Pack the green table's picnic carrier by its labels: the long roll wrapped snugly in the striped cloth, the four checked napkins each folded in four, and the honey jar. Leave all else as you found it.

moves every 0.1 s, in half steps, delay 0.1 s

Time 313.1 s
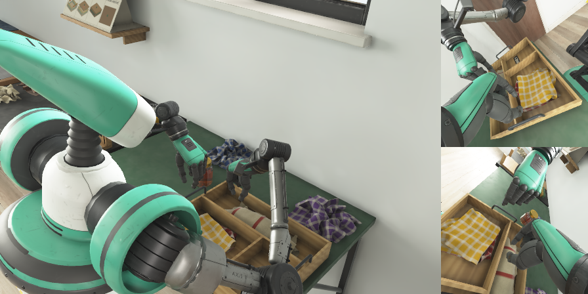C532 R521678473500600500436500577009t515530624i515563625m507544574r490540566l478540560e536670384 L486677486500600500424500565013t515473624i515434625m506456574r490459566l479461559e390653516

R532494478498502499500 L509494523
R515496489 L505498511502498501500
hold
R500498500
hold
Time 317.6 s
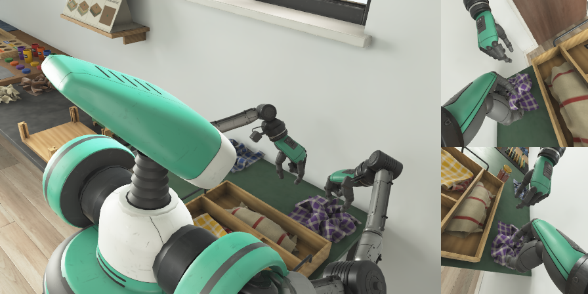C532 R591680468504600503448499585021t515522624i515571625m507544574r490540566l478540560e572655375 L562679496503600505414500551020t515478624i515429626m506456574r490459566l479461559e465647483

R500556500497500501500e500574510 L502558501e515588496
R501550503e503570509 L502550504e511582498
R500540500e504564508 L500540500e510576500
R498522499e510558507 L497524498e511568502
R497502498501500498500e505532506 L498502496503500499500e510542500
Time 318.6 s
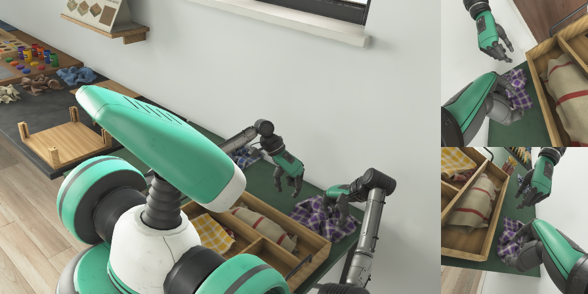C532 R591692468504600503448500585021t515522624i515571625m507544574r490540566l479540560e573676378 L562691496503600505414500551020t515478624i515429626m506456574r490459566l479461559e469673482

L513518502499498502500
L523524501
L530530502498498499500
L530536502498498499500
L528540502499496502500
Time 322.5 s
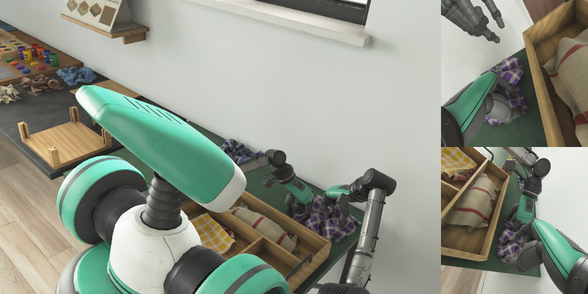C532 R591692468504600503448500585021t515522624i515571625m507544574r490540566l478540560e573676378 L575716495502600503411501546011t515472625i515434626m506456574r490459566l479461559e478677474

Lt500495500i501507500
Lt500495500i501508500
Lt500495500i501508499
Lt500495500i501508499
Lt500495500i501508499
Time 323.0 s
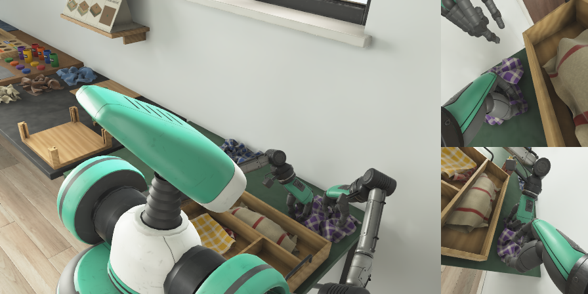C532 R591693468504600503448500585021t515522624i515571625m507544574r490540566l479540560e573676378 L574716495502600503411501546001t515465625i516442626m506456574r490459566l479461559e477677474

Lt500495500
Lt500494500i501505499
Lt500493499i501506498
L500508500t500492499
Lt500493498
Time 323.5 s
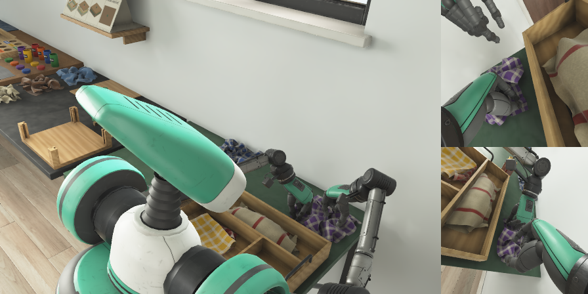C532 R591692468504600503448500585021t515522624i515571625m507544574r490540566l478540560e573676378 L574716496502600503411500546000t515462626i516447626m506456574r490459566l479461559e477677474

Lt501486495i502513495m500500498r500500498l500500498
L500506500t502480492i504519492m500500497r500500497
Lt502479492i504520492m500500497l501500497
L500506500t502479492m500500497r500500497
Lm500500497r500500497l501499498
Lm500500497l500500498
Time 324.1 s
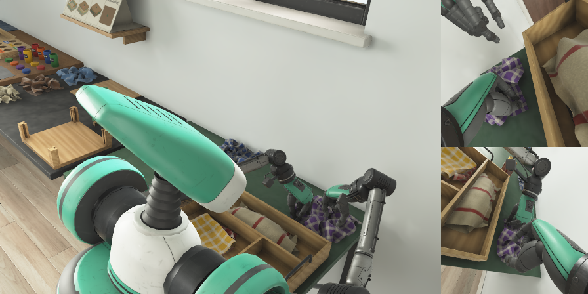C532 R591693468504600503448500585021t515522624i515571625m507544574r490540566l478540560e573676378 L574716495502600503411500546000t515462626i516448626m506456570r490460562l479460556e477677474

Lm500500497r500500497l500500498
Lm500500497l500500498
Lm500500497r500499497l500499498
L500506500m500500497r500499497l500499498
Lm500500497l500499498
L500508500m500499498r500499498
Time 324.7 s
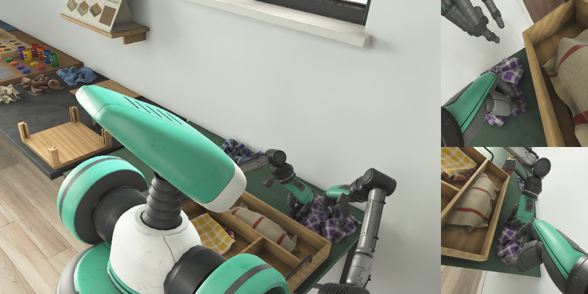C532 R591692468504600503448500585021t515522624i515571625m507544574r490540566l479540560e573676378 L574716495502600503411500546000t515462626i516448626m506456565r490459558l479459553e478677474

Ll500499499
L501506498r499499499
Lr499499499
hold
hold
Lr500499500
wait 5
L498498503
L494496505
L489488509
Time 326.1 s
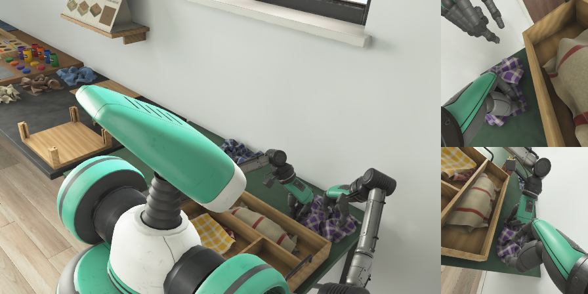C532 R591693468504600503448500585021t515522624i515571625m507544574r490540566l478540560e573676378 L574716495502600503411500546000t515462626i516448626m506455563r490457556l478458551e478677474

L485480511
L485474511498500499500
L485476511
L489480509
L492486509
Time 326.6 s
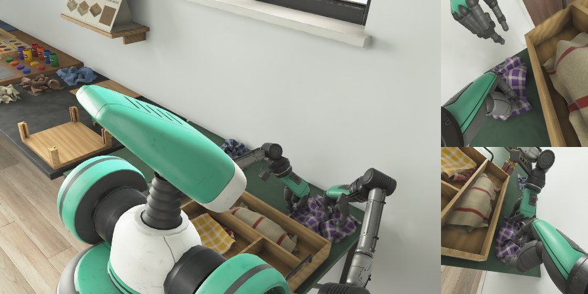C532 R591692468504600503448500585021t515522624i515571625m507544574r490540566l478540560e573676378 L571711498502600503411501546000t515462626i516448626m506455563r490457556l478458551e475676476

L494492505
hold
hold
hold
L495496504
L488494511500502500500
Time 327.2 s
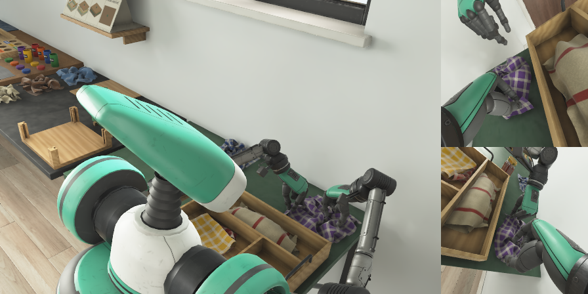C532 R591693468504600503448500585021t515522624i515571625m507544574r490540566l479540560e573676378 L570710499502600503411501546000t515462626i516448626m506455563r490457556l478458551e474676477

L481490521
L476488527500502500500
L472490530502504501500
L471492531
L471494531500502500500
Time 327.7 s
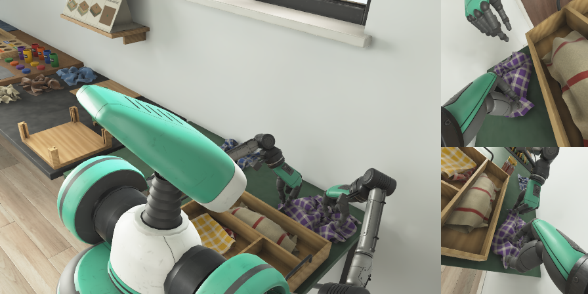C532 R591693468504600503448500585021t515522624i515571625m507544574r490540566l478540560e573676378 L565708504502600503412500547000t515462626i516448626m506455563r490457556l478458551e472675479

L471496531500502500500
L470498530500502500500
L471498531500502500500
L471500531
L472500530500502500500
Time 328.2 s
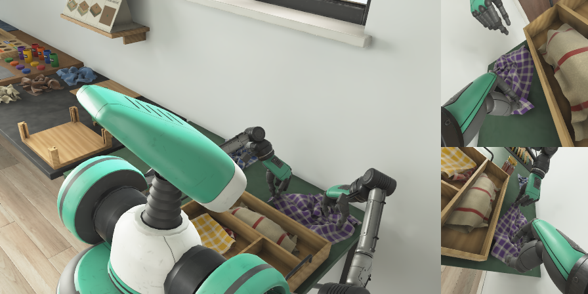C532 R591693468504600503448500585021t515522624i515571625m507544574r490540566l479540560e573676378 L557707514502600503413500550000t515462626i516448626m506455563r490457556l478458551e468673482

L472500530
L472498530
L476498525
L483498518502502501500
L492498509
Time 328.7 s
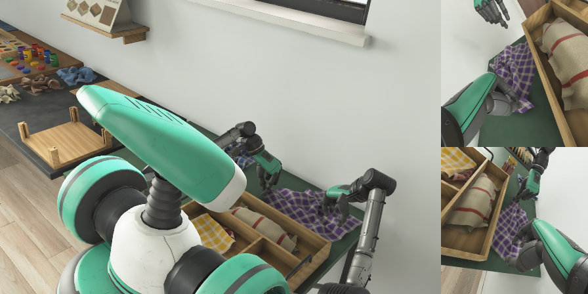C532 R591693468504600503448500585021t515522624i515571625m507544574r490540566l478540560e573676378 L550707521502600503414500551000t515462626i516448626m506455563r490457556l478458551e465672484

L498500503
hold
hold
hold
hold
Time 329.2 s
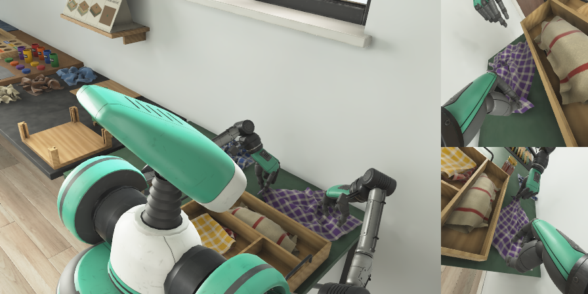C532 R591693468504600503448500585021t515522624i515571625m507544574r490540566l478540560e573676378 L549707523501600504414499551000t515462626i516448626m506455563r490457556l478458551e465671484

R494504505500498500500
R488512514500496500500
R480520522499494502500
R476526527498492503500
R475532529498490503500
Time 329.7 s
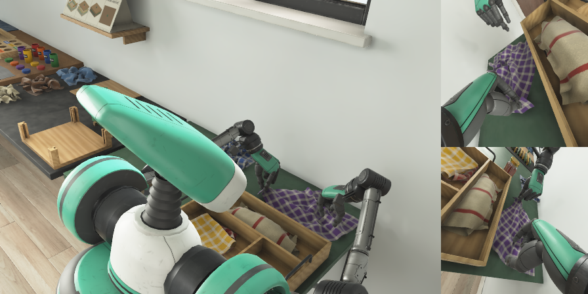C532 R588696472503600502445500584021t515522624i515571625m507544574r490540566l479540560e572676380 L549707522501600504414499551000t515462626i516448626m506455563r490457556l478458551e465671484

R477536526499490502500
R483542518499490502500
R487546513502492501500
R490548508502494501500
R492546504500496500500
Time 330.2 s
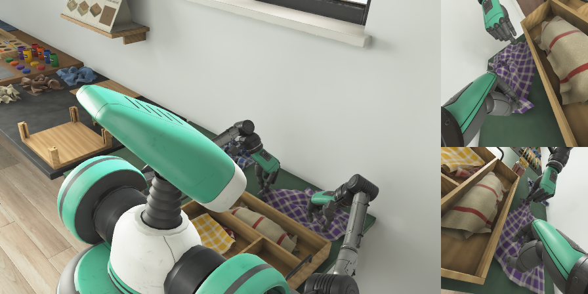C532 R583707477501600501438500579021t515522624i515571625m507544574r490540566l478540560e568676385 L549707522501600504414499551000t515462626i516448626m506455563r490457556l478458551e465671484

R496538502
R497528501500498500500
R500514500
R500504500
hold
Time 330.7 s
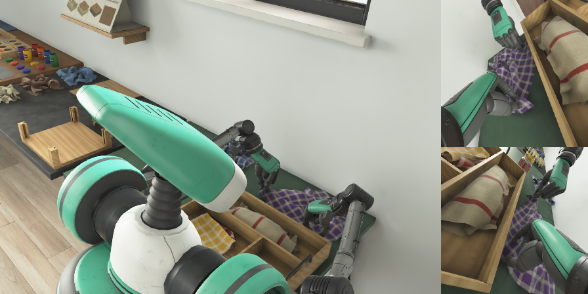C532 R582715477501600501437500577021t515522624i515571625m507544574r490540566l479540560e566678386 L549707522501600504414499551000t515462626i516448626m506455563r490457556l478458551e465671484

hold
R496504502
R494508505
R493510507
R494508505
R496504502
hold
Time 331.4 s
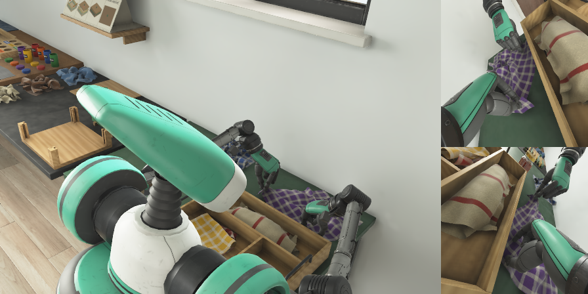C532 R581716479501600501437500577021t515522624i515571625m507544574r490540566l478540560e565679386 L549707522501600504414499551000t515462626i516448626m506455563r490457556l478458551e465671484

hold
R500500500
hold
R498502499
hold
R500502500
hold
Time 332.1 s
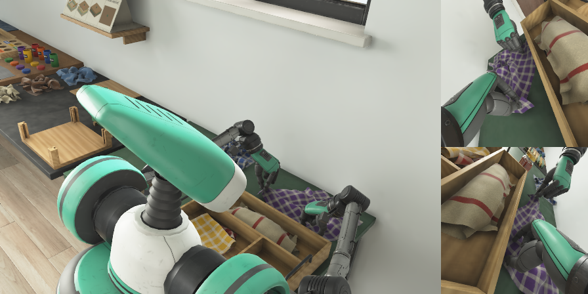C532 R581717479501600501437500577021t515522624i515571625m507544574r490540566l479540560e565679386 L549707522501600504414499551000t515462626i516448626m506455563r490457556l478458551e465671484

R500500500
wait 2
R500500500
R503502502499502497500
R508502506
R513502509501504498500t500500501
R514502512500506500500t500503500i500498500
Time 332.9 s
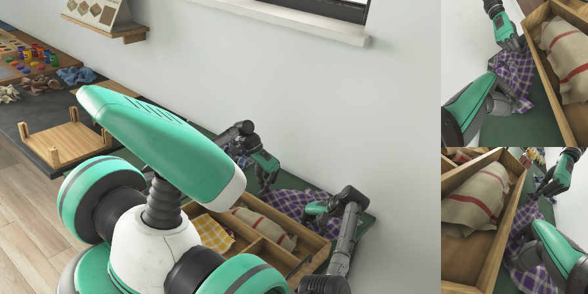C532 R581717479502600501437500578020t515522624i515571625m507544574r490540566l478540560e565678387 L549707522502600504414499551000t515462626i516448626m506455563r490457556l478458551e465671484

R514502512500506500500t500507499i500494499m500500498r500500497l500500498
R514502512501506498500t500508499i501493499m500500497l501500497
R514502512501506498500t500505499i500496499m500500497r500500497
R514500512501506498500t500501500i500499500m500500497r500500497l501500498
R514500512501506498500m500500497l500500498
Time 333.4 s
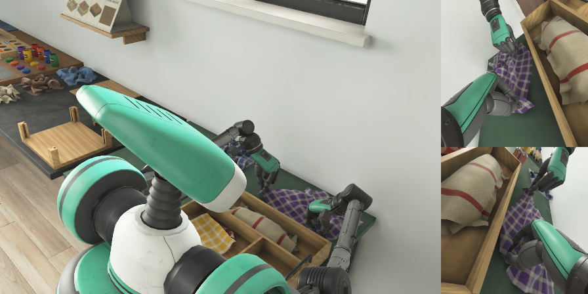C532 R585718483503600501442501581011t516529623i516565624m507544571r490540563l479540557e565675390 L549707522501600504414499551000t515462626i516448626m506455563r490457556l478458551e465671484

R515500513501504498500t499498501i499502501r500501498
R515502513501504498500t499498501m499500500r500501500
R514502512501506498500m500500502l500500501
R515502510501506498500r500500502l500500502
R513502509501506498500m500500502
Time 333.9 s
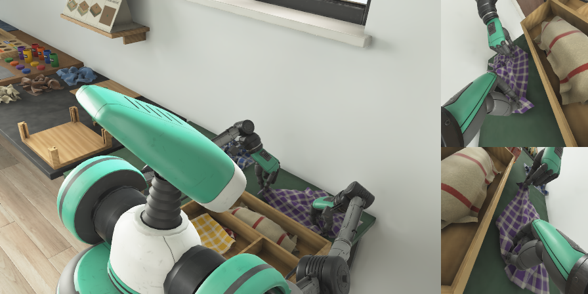C532 R589717486504600502445501584013t516528624i515566625m506544569r490541562l479540555e564670393 L549707522502600504414499551000t515462626i516448626m506455563r490457556l478458551e465671484

R512502508m500500502r500500502
R507502505l500500501
hold
hold
R502494501m499500501r500500501
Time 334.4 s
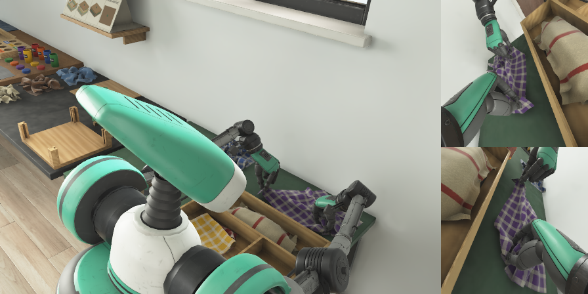C532 R591717487505600502448501585013t515527624i515567625m507543572r490541564l478540558e563667396 L549707522502600504414499551000t515462626i516448626m506455563r490457556l478458551e465671484

R503486502500502500500t500498500i500501500l501500501
R502476504502504501500t500496500i500504500m500500502r500499502
R502468504502504501500t500494500i500505500m500500502l500500501
R499464502502504501500
R496464502500504500500
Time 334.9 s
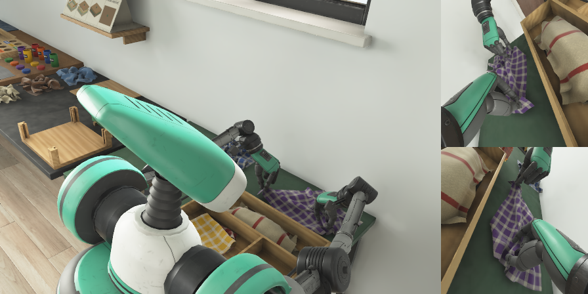C532 R592713488504600503450500586018t515524624i515570625m506543574r490540566l479540559e564666396 L549707522501600504414499551000t515462626i516448626m506455563r490457556l478458551e465671484

R494474501l500500501
R494480501500502500500
R496490499
hold
R500500500
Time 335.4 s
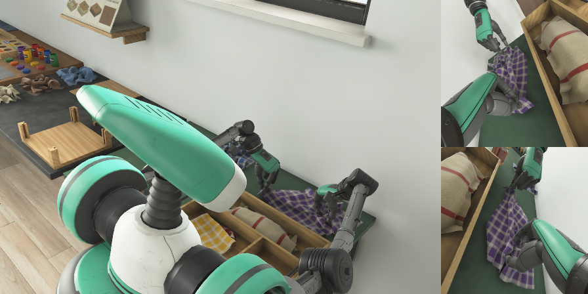C532 R591707489505600503452500588022t515521624i515572625m506543574r490540566l478539560e565666395 L549707523501600504414499551000t515462626i516448626m506455563r490457556l478458551e465671484

hold
hold
R498504499501500498500 L502498501501498498500
R498510499502502497500 L505500503502498497500
R498516499501504496500 L508502506505496496500
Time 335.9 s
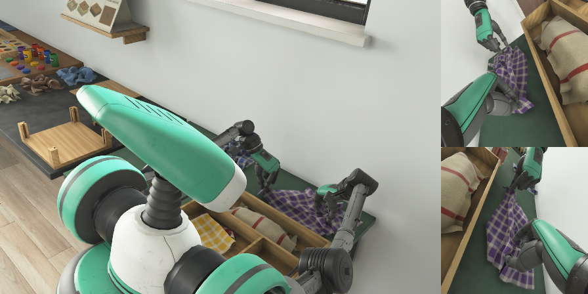C532 R591707489505600503452500587022t515521624i515572625m506543574r490540566l478539560e565667394 L549707523502600504414500551000t515462626i516448626m506455563r490457556l478458551e465671484

R500520500501504496500 L512502508508496496500
R498522499503504495500 L512500511508496496500
R499524497503504495500 L513500509508496496500
R498522499503504495500 L513502509508494496500
R497520501503504495500 L513502509508494496500
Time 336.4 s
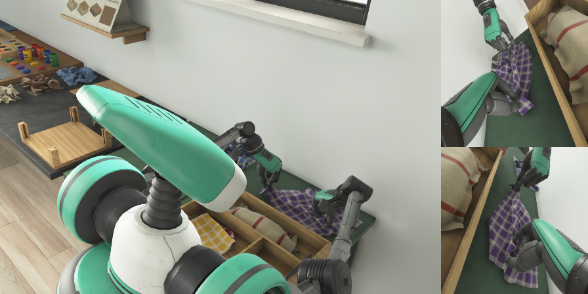C532 R591712489509600504454500589022t515521624i515572625m506543574r490540566l478539560e565672392 L552707525505599509412500548000t515462626i516448626m506455563r490457556l478458551e465672484

R498518499503504495500 L510502507508496496500
R501514498 L507500505505498496500
L503500502
hold
hold
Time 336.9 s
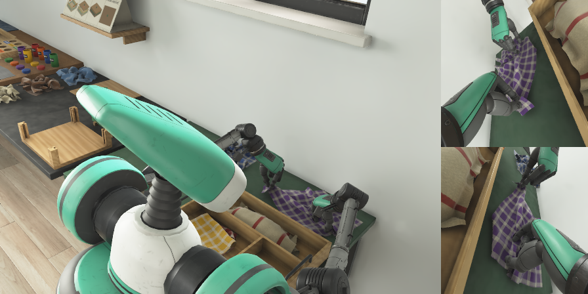C532 R591717488512599506457500590022t515521624i515572625m506543574r490540566l478539560e564676389 L555707527508599515411501545000t515462626i516448626m506455563r490457556l478458551e465673484

hold
R498500499
hold
R500502500498500499500
R500502500
R500502500
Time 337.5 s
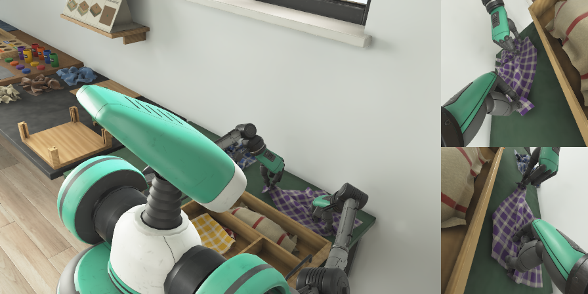C532 R591717489513599506457500590022t515521624i515572625m506543574r490540566l478539560e564676390 L555708527508599515411501545000t515462626i516448626m506455563r490457556l478458551e466673484

R500502500
R500502500
Ri500500501 L500500500
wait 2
Ri500501500
hold
R502504501501502498500
R502504504i499502500
R504504508502504494500
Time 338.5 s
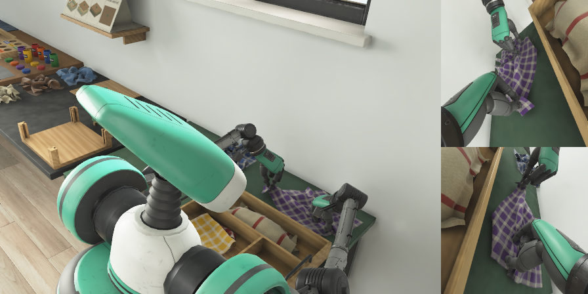C532 R591717489513599507458499591022t515521624i515571625m506543574r490540566l478539560e564676390 L555708527508599515411501545000t515462626i516448626m506455563r490457556l478458551e466673484

R508502513501508491500
R510502517504508491500
R512504518504508491500
R509504518504508491500
R509502518504508491500
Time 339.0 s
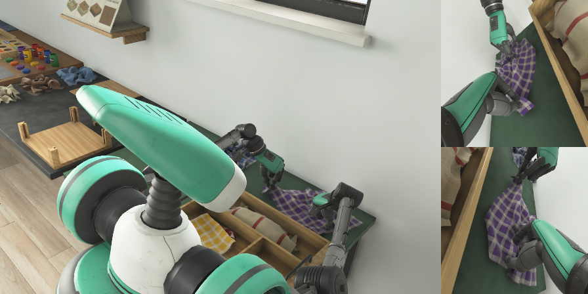C532 R593717493521597508463500593022t515521624i515572625m506543574r490540566l478539560e563676391 L555707527508599515411501545000t515462626i516448626m506455563r490457556l478458551e466673484

R509502518504508491500
R510504517504508491500t500501500i500501500
R509504518502508489500
R509504518502510489500
R509504518502510489500
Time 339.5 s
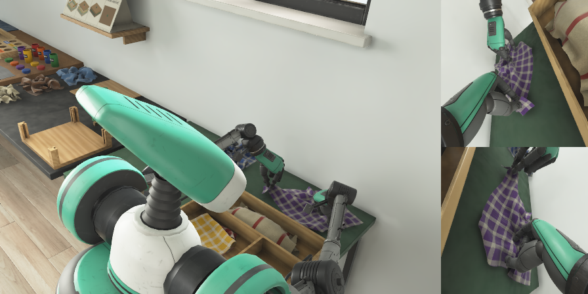C532 R596717498530595509470500595023t515521624i515573625m506543574r490540566l478539560e562675393 L555707527508599515411501545000t515462626i516448626m506455563r490457556l478458551e466673484

R509502518502510489500
R509504518502508489500
R506504519504508491500
R508504517502510489500
R509502518502510489500i500501501
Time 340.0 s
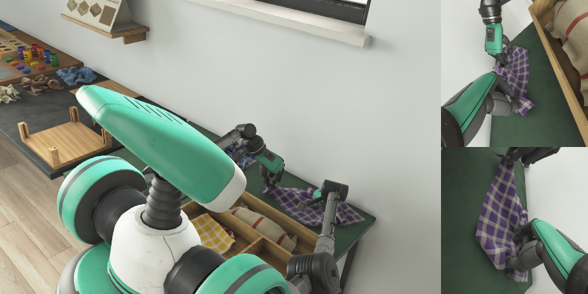C532 R598717502539592509478500598022t515521624i515573625m506543574r490540566l478539560e559672396 L555707527508599515411501545000t515462626i516448626m506455563r490457556l478458551e466673484

R508502517501508491500
R505502513502506494500
R503504509501504496500
hold
hold
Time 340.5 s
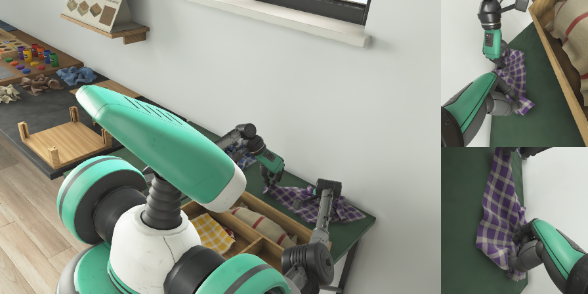C532 R600717506545589507484500599022t515521624i515572626m506543574r490540566l478539560e557669400 L555707527508599515411501545000t515462626i516448626m506455563r490457556l478458551e466673484

hold
R501492498499498502500t500501500i500501500
R499480497499496504500
R498464496499494509500i500499499e519484494
R493458493498492511500e522476493
R483462493496488517500e516472499
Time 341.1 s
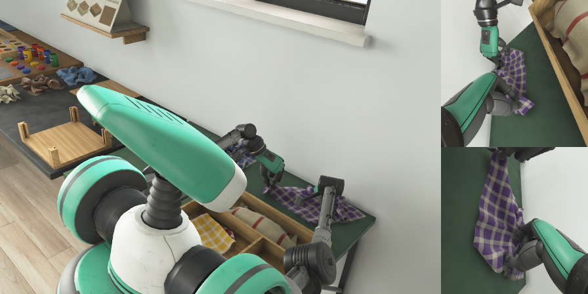C532 R600714506542590508481500598021t515522624i515572626m506543574r490540566l478539560e558668400 L555708527508599515411501545000t515462626i516448626m506455563r490457556l478458551e466673484

R472470495495484521500e509470504
R465478495493482522500e505474503
R459482496494482520500e504478505
R455490496494484520500e500482507
R456496494494484520500e494482508
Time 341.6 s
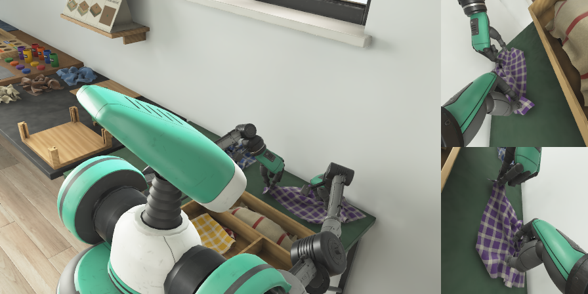C532 R592707504525596508468501595021t515522624i515572625m506543574r490540566l478539560e561661400 L555708527508599515411501545000t515462626i516448626m506455563r490457556l478458551e466673484

R458510493492484519500e487482513
R463518494493484517500e484484516
R472522495494488513500e481486514
R481516496497492508500e484488513
R491510496e492494509
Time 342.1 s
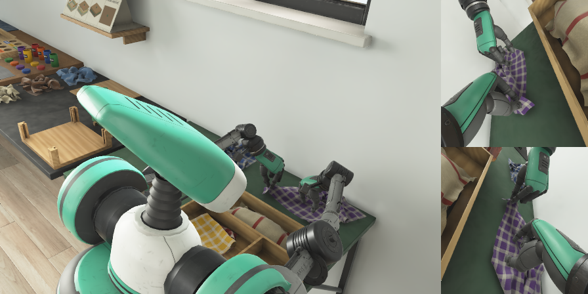C532 R581710503510599505455500589021t515522624i515572625m506543574r490540566l478539560e558657403 L555708527508599515411501545000t515462626i516448626m506455563r490457556l478458551e466673484

R497502498499500502500e495498504
Re499500502
hold
hold
hold
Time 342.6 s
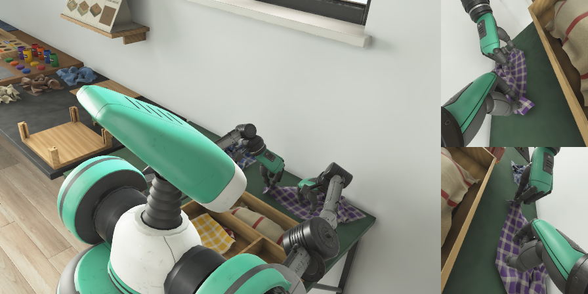C532 R580711502508600504454500589021t515522624i515572625m506543574r490540566l478539560e557656404 L555708527508599515411501545000t515462626i516448626m506455563r490457556l478458551e466673484

R498502499
R500508500
R500514500501500503500
R498514499
R498514499e485490511
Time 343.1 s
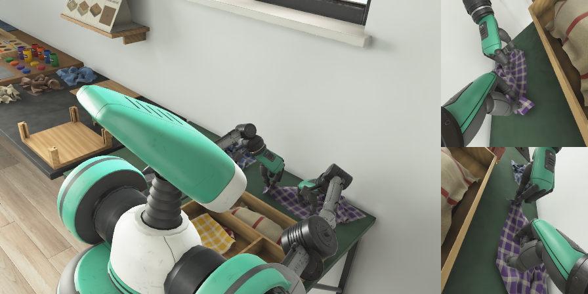C532 R580713502507600504454500589021t515522624i515572625m506543574r490540566l478539560e556656405 L555708527508599515411501545000t515462626i516448626m506455563r490457556l478458551e466673484

R499516497e477484516
R498512499500500500500
R497510498
hold
hold
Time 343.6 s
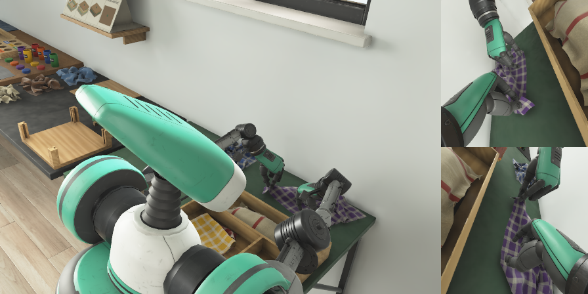C532 R580716502506600504454500589021t515522624i515572625m506543574r490540566l478539560e552654407 L555708527508599515411501545000t515462626i516448626m506455563r490457556l478458551e466672484

hold
R500498500
hold
R498500499
R498504499
R498506499
R499504497
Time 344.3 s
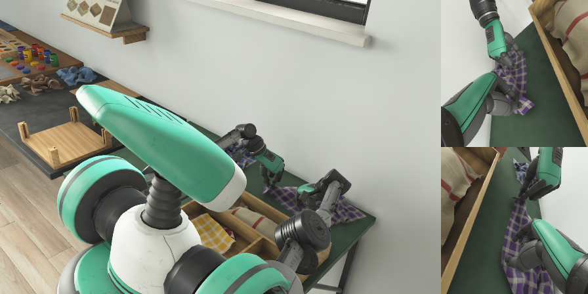C532 R579717502506600504454500589021t515522624i515572625m506543574r490540566l478539560e552654407 L555708527508599515411501545000t515462626i516448626m506455563r490457556l478458551e466672484

Rt500501500
Rt500505499i500496499m500500499r500501499l500500499
R500500500t501509499i501492499m500500497r500500497l501500497
hold
Rt500504500i500496500m500500497r500500497
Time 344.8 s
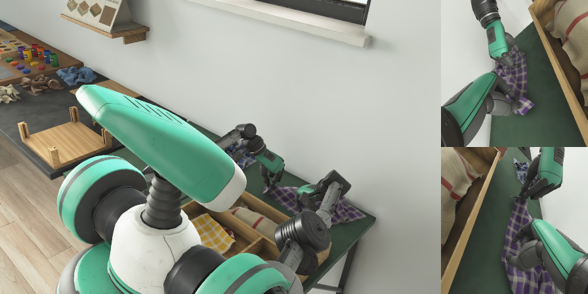C532 R580717502506600504454500589012t515528624i516567624m506543572r490540564l479540558e552655407 L555708527508599515411501545000t515462626i516448626m506455563r490457556l478458551e466672484

Rm500500497r500500497l500500498
Rm500500497l500500498
Rt500502500i500498500r499501498l500501498
R500502500t501508498i501492498
R498504499t501514496i502487496m500501498r500501498l500501498
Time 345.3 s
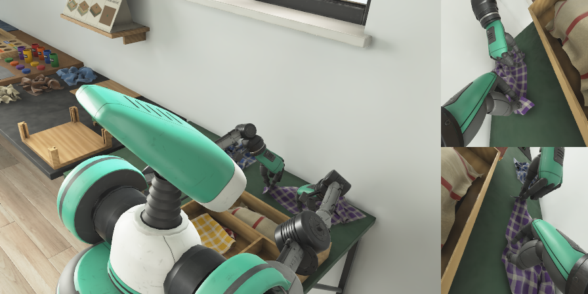C532 R579717502506600504454500589008t515531624i516564624m506543568r490540561l479540555e552655407 L555708527508599515411501545000t515462626i516448626m506455563r490457556l478458551e466672484

R498506499t501514496i502487496m500500497r500501498
Rm500500497r500501497l500501498
R500504500m500500497l500501498
Rt501507498i501494498m500501498r500501498
Ri501493498m500501498l500500498
R501506498t501508498m500501499r500501499
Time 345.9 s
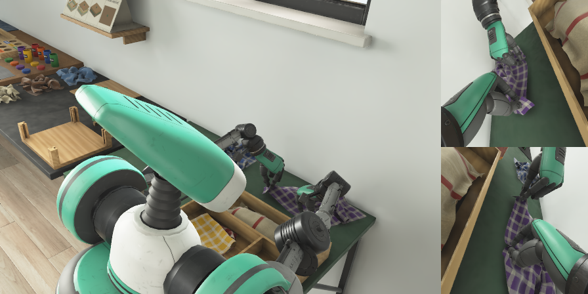C532 R579718502507600504454499589000t516540621i517555622m506544564r490542557l478542552e552655407 L555707527508599515411501545000t515462626i516448626m506455563r490457556l478458551e466672484

Ri501492498
Rt501509497i501491497
R500506500
Rt501510497i501490497
hold
R501506498
R501506498t501511496i502489496
Rt501512496
R501504498
hold
R501506498
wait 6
R501504498
hold
hold
R503496499e510508492 L500498500
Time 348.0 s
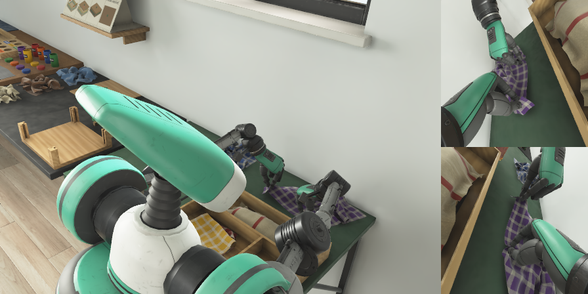C532 R579718502506600504454500589000t516540623i517555624m506545563r490543556l478541551e553655407 L555708527508599515411501545000t515462626i516448626m506455563r490457556l478458551e466672484

R503486499e521510488 L500494500499502502500
R504472498t501512495i502488495e530508482 L499488497498502503500
R501462496499498502500e529500479 L500484493496504502500
R500460493e530498482 L498482492496504502500
R500460493500498500500e527496482 L498480492496504502500
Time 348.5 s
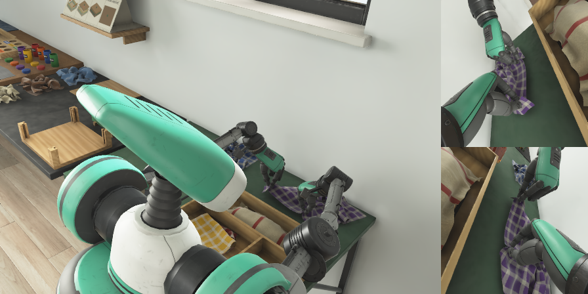C532 R580713501506600503454500589000t516540623i517555624m506545563r490543556l478541551e558656404 L555706526507599513411500546000t515462626i516448626m506455563r490457556l478458551e467671484

R500462490500498500500e526494479 L500478490496502502500
R500462486500496500500e526496479 L500478486496502502500
R499466480e531500475 L499478480496504502500
R499468477500496500500e532502471 L500478478496504502500
R498470474 L501476477
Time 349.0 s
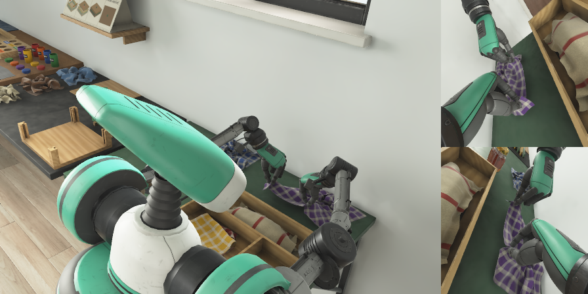C532 R580703498506600503451500587000t516540623i517554624m506545563r490543556l478541551e566656398 L555700523505599510413500549000t515462626i516448626m506455563r490457556l478458551e467669484

R499470473499496502500 L501478474498502503500
R499470473 L501478474496502502500
R499472473502496501500 L503478475
R497480476 L500482478497502501500
R498486482 L499486484
